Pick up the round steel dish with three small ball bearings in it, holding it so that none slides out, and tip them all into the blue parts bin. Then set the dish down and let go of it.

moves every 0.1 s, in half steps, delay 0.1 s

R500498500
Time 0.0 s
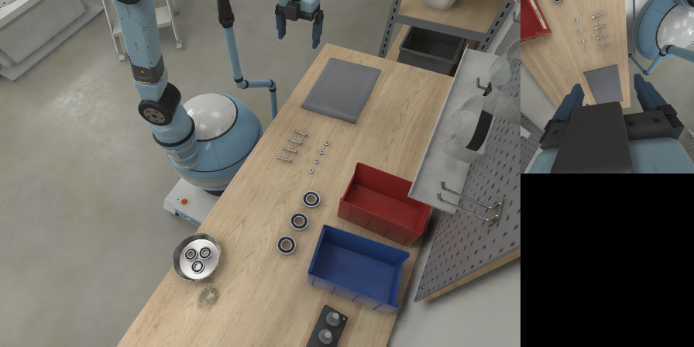C558 R514642445500600500414500551094e406597467

R497498497
R491500489
R482502476
R472502461500498500500
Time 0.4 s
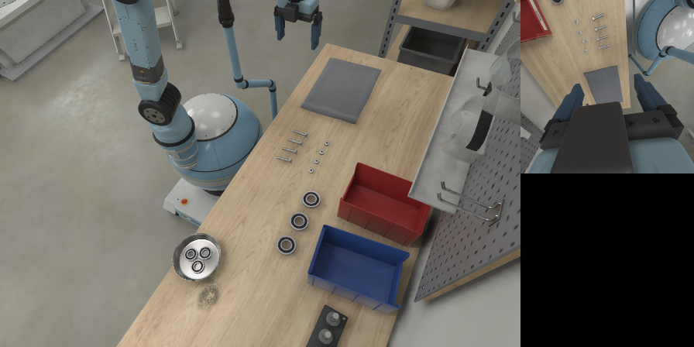C558 R512643443500600500414500551094e404596467

R460506445501494498500
R447510431501492498500
R439512422499488496500
R439514418499482496500
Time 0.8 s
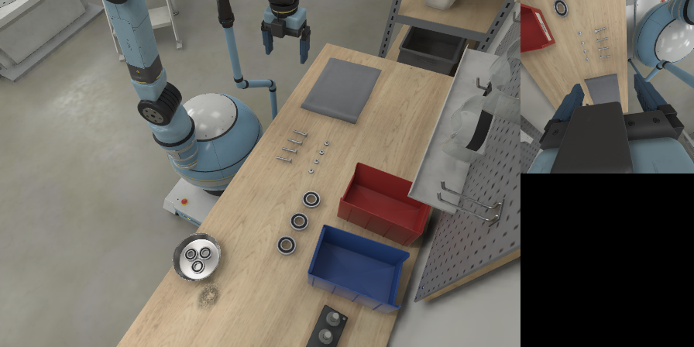C558 R502645429502600501411502545094e397595467

R435514415500478494500
R438518413500478494500
R437518415500478494500
R439522416500476494500
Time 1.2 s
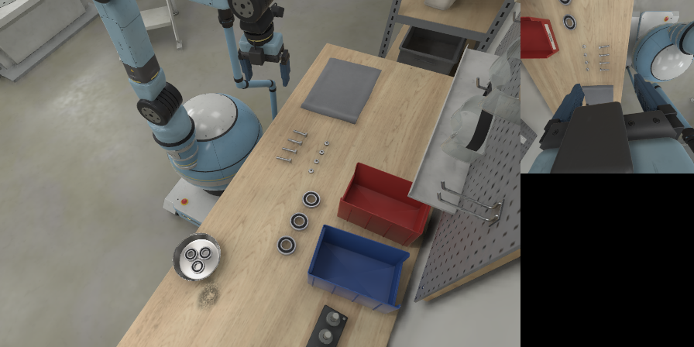C558 R487650408507600502404507528094e390594467

R437522417500476494500
R439524418500476494500
R439526418500476494500
R437526417500478494500
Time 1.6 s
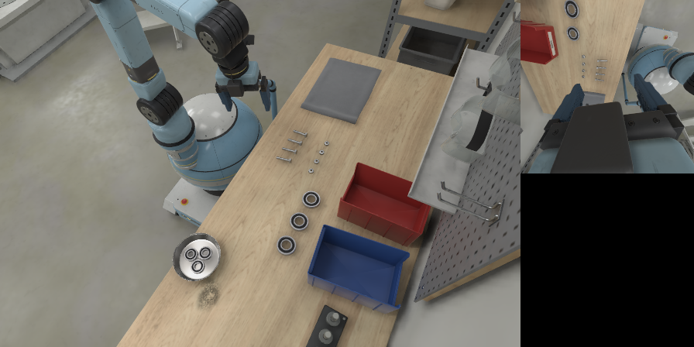C558 R475655392512599503401511512094e387594466

R439530418502478494500
R439530418502476494500
R440532420500476494500
R439532422500476494500
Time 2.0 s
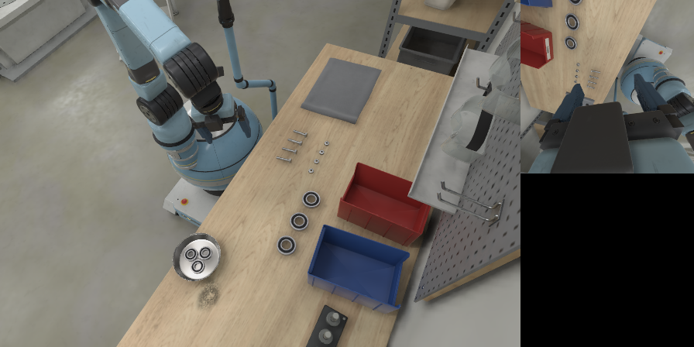C558 R462662374516599507401516495094e389595461

R440534420500476494500
R440536420500476492488e530508461
R440538420500478494500e534510456
R441540423500478494477e533512449
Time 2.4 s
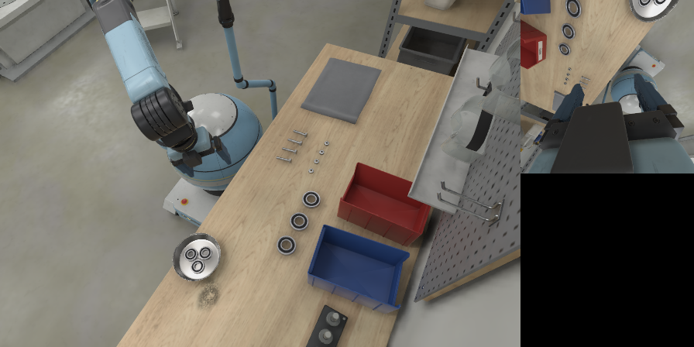C558 R449670357519598510405521478086e395596453

R439542422500476494500
R443544425500476494482
R445548426500476494500
R443550425500476494485
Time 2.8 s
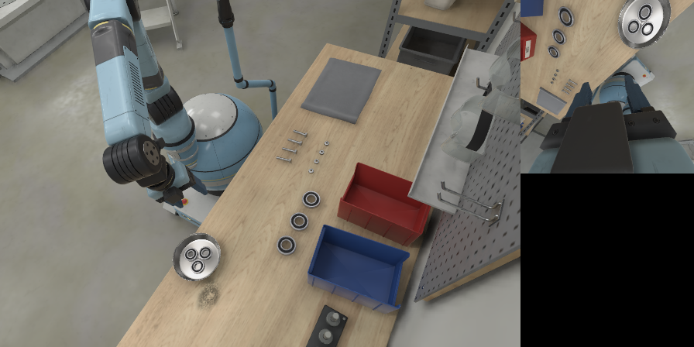C558 R435682338522596515412527460055e401600439

R444552427500476494500
R445554430500478494485
R447560431500478494500e514538417
R449564433500478494485e512542416
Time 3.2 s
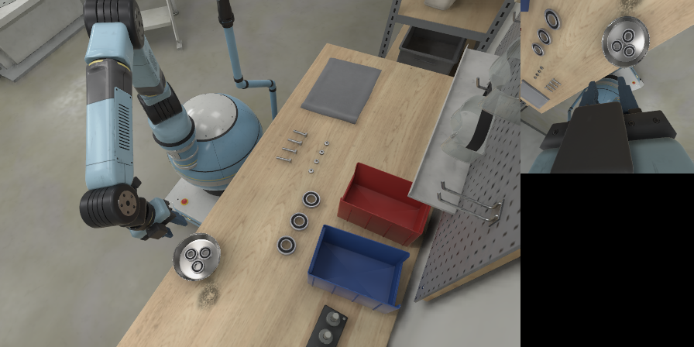C558 R423694323524595519422531446031e405607421

R454570437500482494500
R457574442499486496500
R466580453499490498500
R477578464
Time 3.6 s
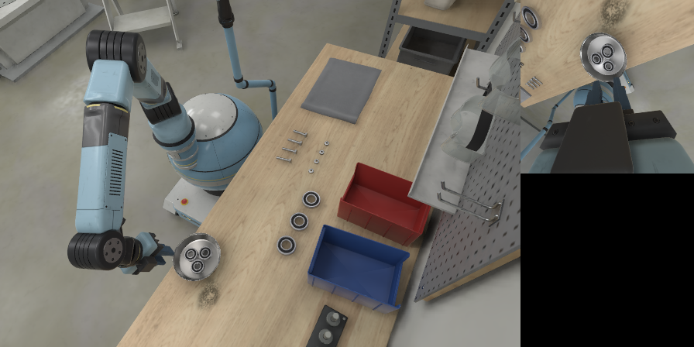C558 R414711311525594522429534438024e405617405

R490570478500498500500
R496556493e510522472
R502540501e512514487
R505524504
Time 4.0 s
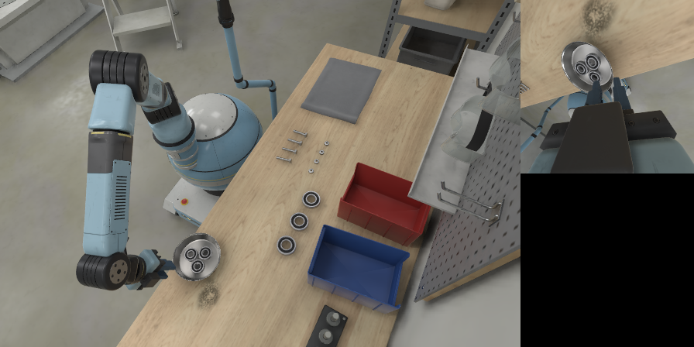C558 R414722309525594523429534438024e406622398

R503510503
R501502502
hold
hold
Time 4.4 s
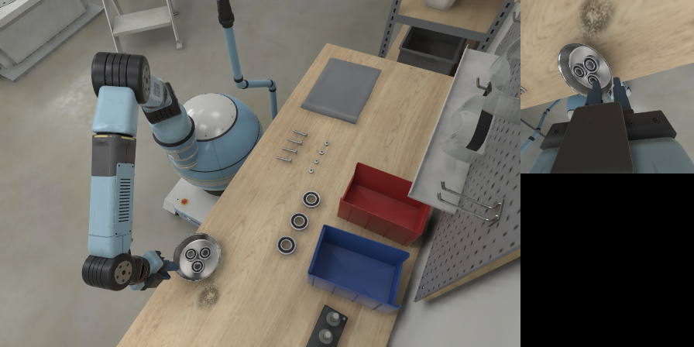C558 R414724310525594522429533438024e406622398

hold
hold
hold
R501494502
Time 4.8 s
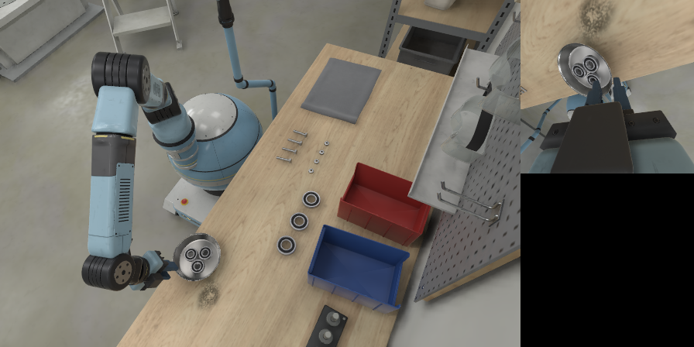C558 R414724310525594522429533438024e406622398

hold
hold
R502498501
hold
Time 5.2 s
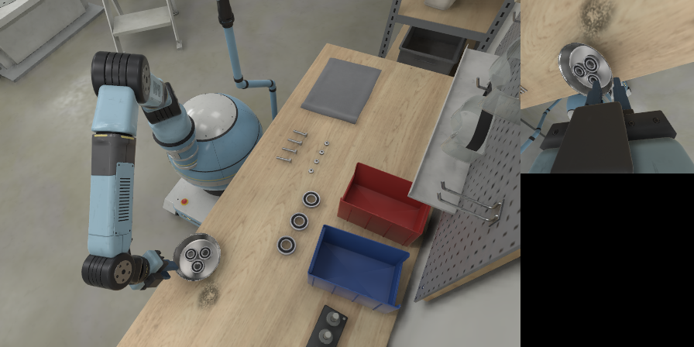C558 R414723310525594522429533438024e406622398

R500498500
R498504501
R498516501
R501530504
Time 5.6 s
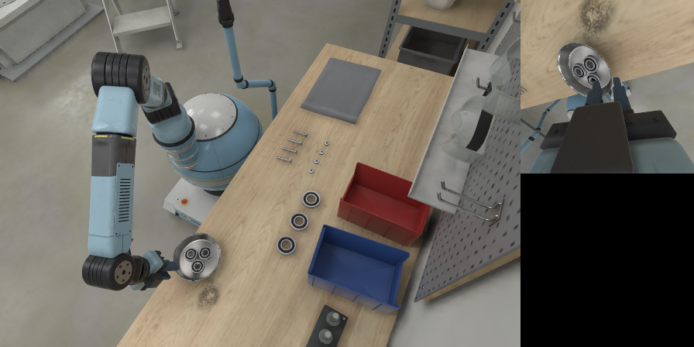C558 R414726310525594522429534438024e406622397

R504542507
R508546509
R512544510
R512534510
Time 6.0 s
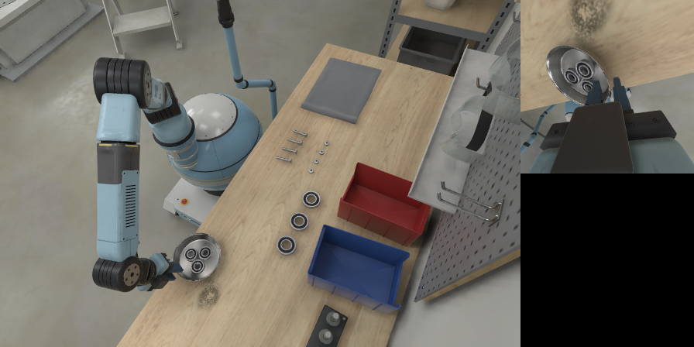C558 R415735311525594522429534438024e407625395

R508526509
R505516506
R503508503e509504498
hold
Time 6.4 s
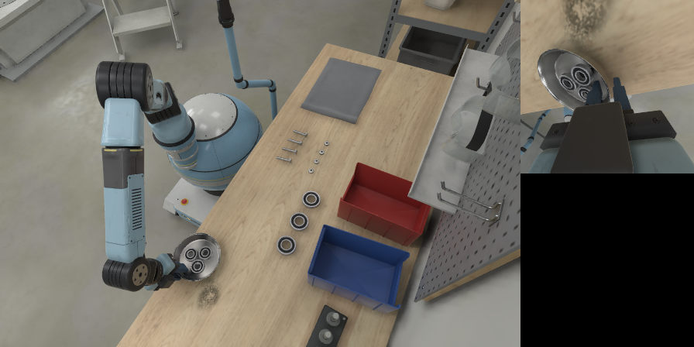C558 R416739312525594522429533438024e409626394

R501500502
R500498500500500500477
hold
hold
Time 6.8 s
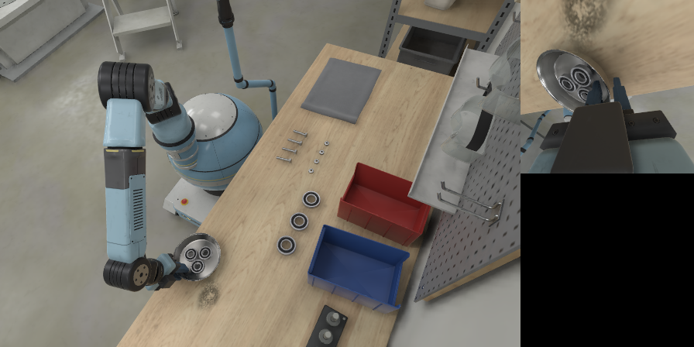C558 R417740312525594522429534438023e409626394

hold
hold
hold
hold
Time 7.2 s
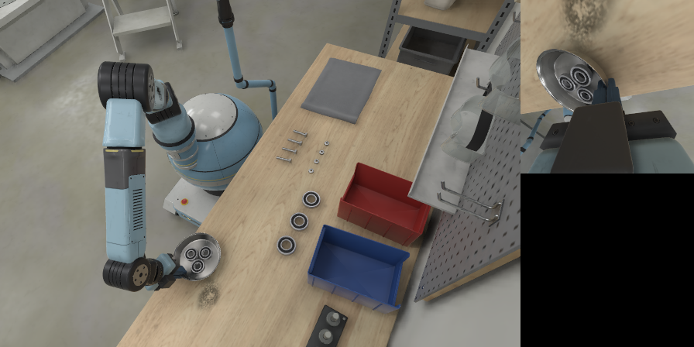C558 R416740312525594522429534438006e409626394

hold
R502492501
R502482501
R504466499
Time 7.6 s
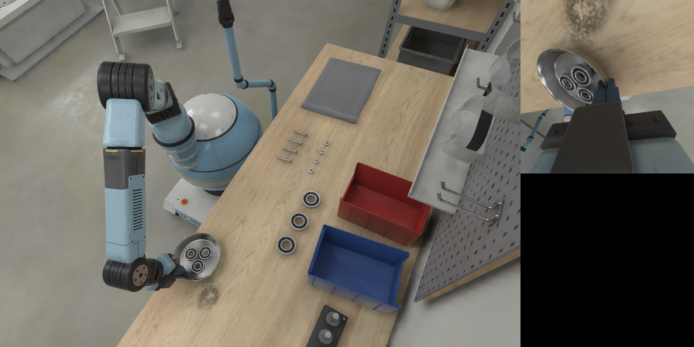C558 R417738313525594522429534438006e409625394

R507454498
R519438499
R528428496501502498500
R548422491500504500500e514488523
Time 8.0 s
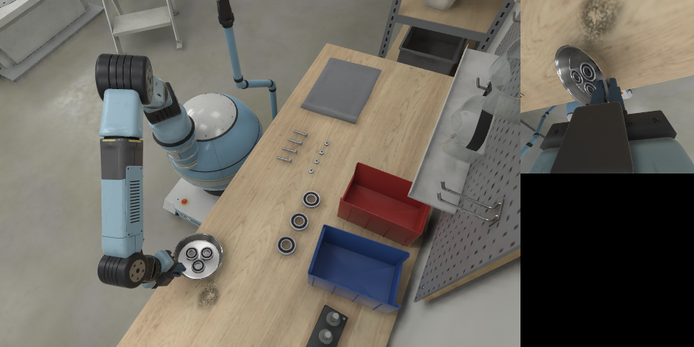C558 R420727312525594522429533438012e408622399

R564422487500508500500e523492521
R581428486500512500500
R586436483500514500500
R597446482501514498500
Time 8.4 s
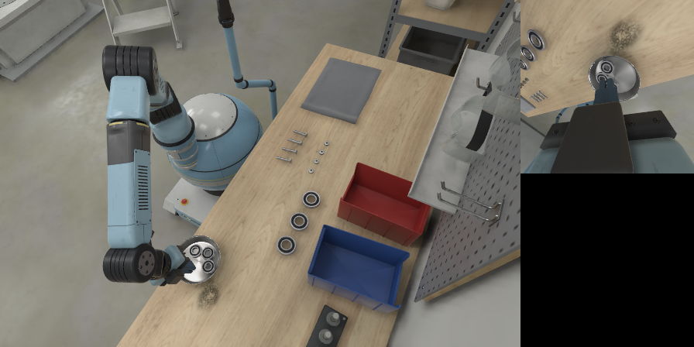C558 R439710308527594519423533445000e414621402

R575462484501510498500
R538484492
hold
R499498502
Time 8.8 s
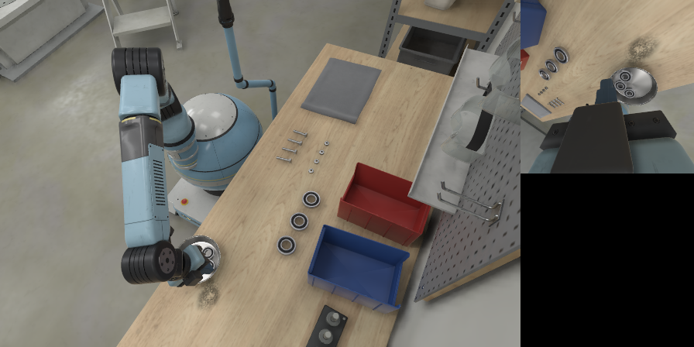C558 R446707306528594519422534448000e416622402

R498498501500500500510
R491498502500500500508
R479498500500500500512
R460500501500498500500
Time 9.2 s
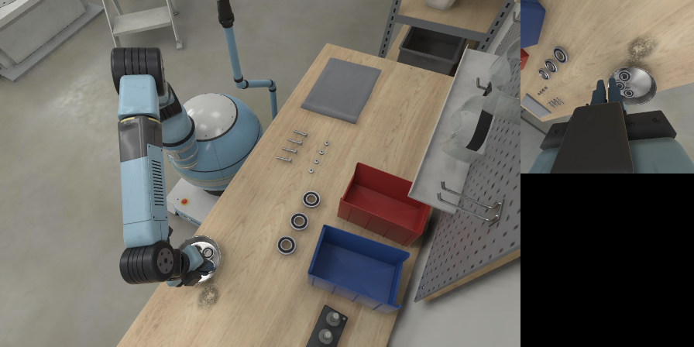C558 R444707306528594519422534448006e415622402

R442502500500494500512
R425504499500492500500
R411508497500492500506
R406516495500490500500
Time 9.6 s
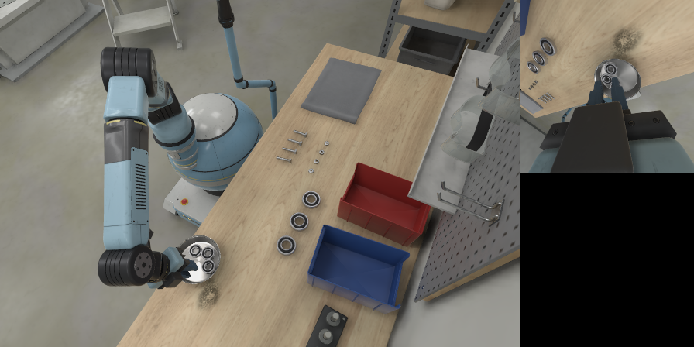C558 R428709306527594520424534444024e409621400

R411528497500490500500e476506483
R429542502499490502500
R453548505499492502500
R477546508
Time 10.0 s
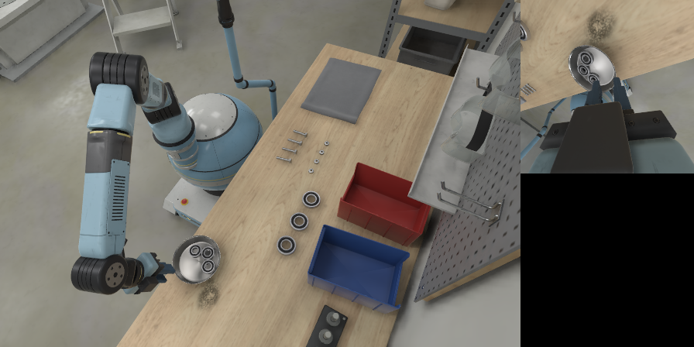C558 R412719306525594522429534438024e405622397

R493538508500498500500
R502526509
R503514505
hold
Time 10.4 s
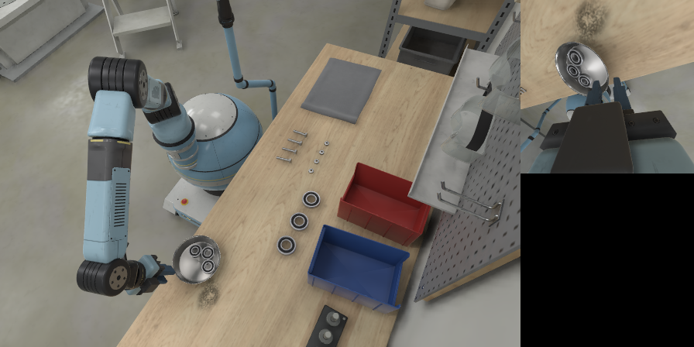C558 R412724307525594522429534438024e405623395

hold
hold
R501504502
R505514504
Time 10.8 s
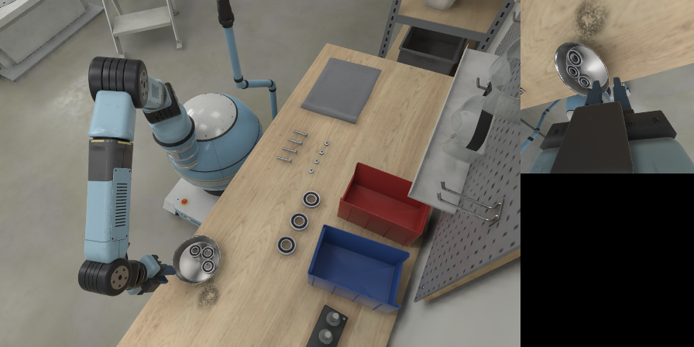C558 R413725307525594522429534438024e405623395

R510528507
R514538510
R513544512e515510492
R511542512
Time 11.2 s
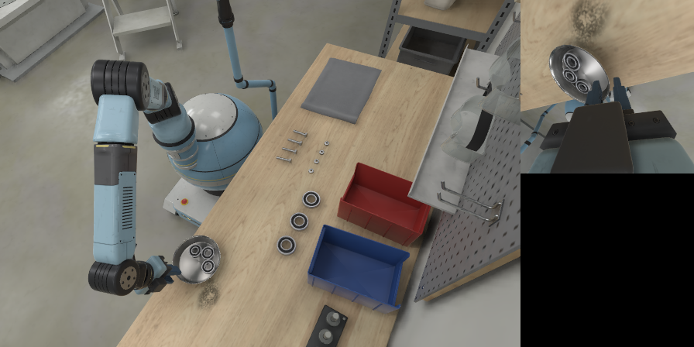C558 R415733309525594522429534438024e407625394

R510536509
R508528509
R507516506
R505508504
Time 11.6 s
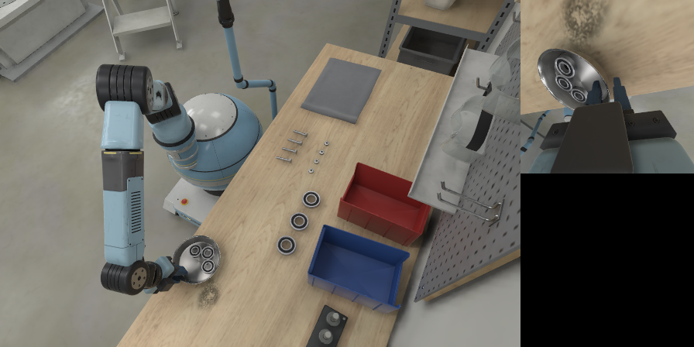C558 R416740310525594522429534438024e408627393

hold
hold
R499496502500500500476
hold
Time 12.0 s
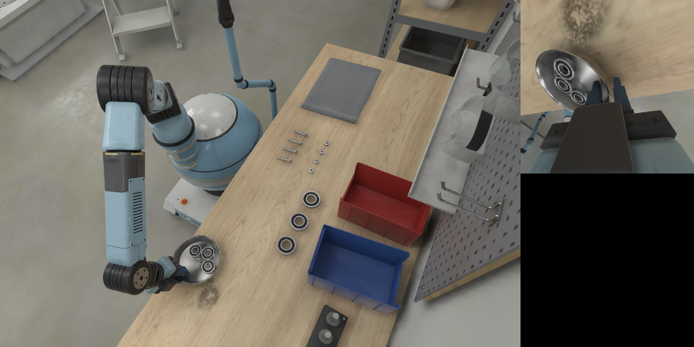C558 R417740311525594522429534438024e408627393

R500498500
hold
hold
hold
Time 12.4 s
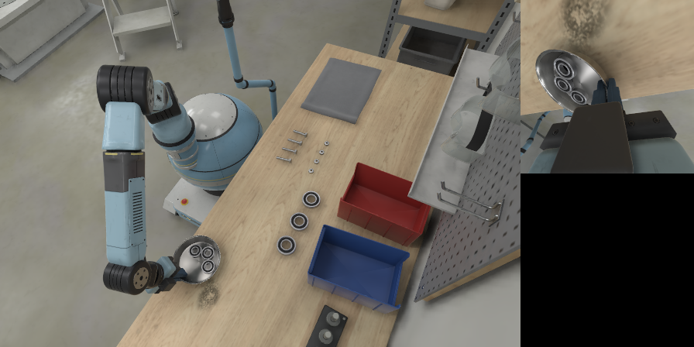C558 R417740311525594522429534438007e408627392

hold
hold
R500492500
R502482501
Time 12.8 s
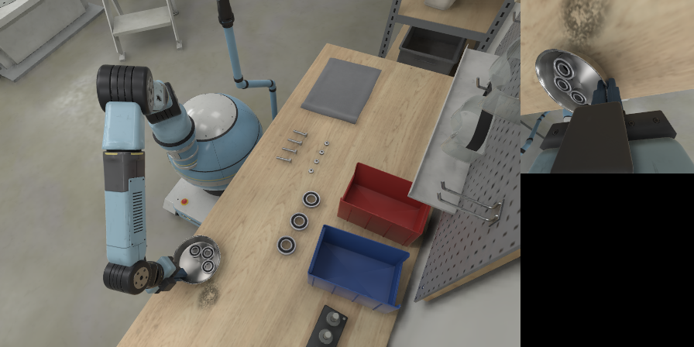C558 R417740310525594522429533438007e408627393

R504466501
R508452500
R516436496
R529424494e507486519
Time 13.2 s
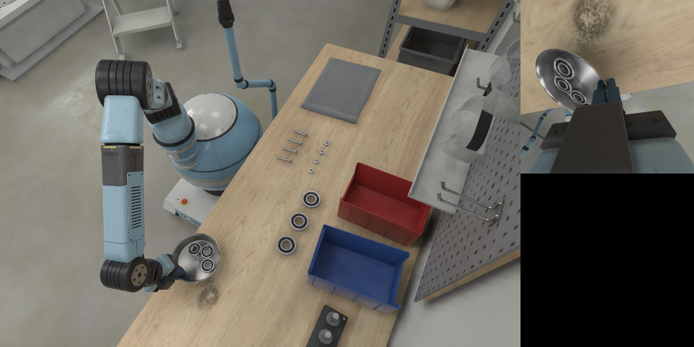C558 R419732310524595522429533438007e408624396

R544418492501506498500
R562420489501510498500
R577426487502512499500
R588432484503512497500
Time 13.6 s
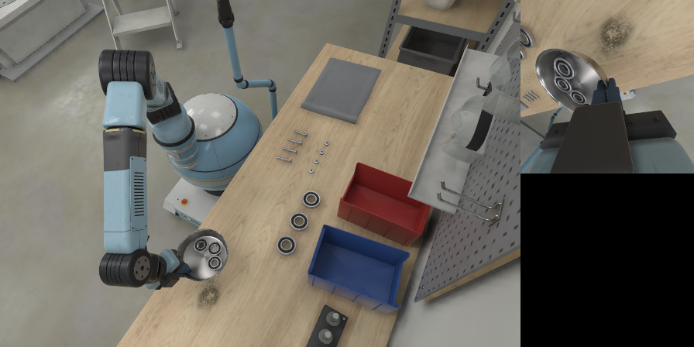C558 R431716308526595520425533442007e411622400

R595442482501514496500
R597450482501514498500e538514499
R601460482501514498500
R604466480501512498500
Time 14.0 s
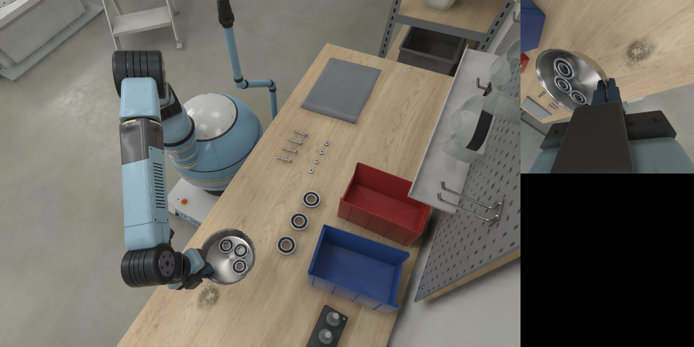C558 R452706303528594517419533451007e419624400

R604470480501512498500
R606474481501514496500
R608478481501514496500
R606484481501514498500e547544480
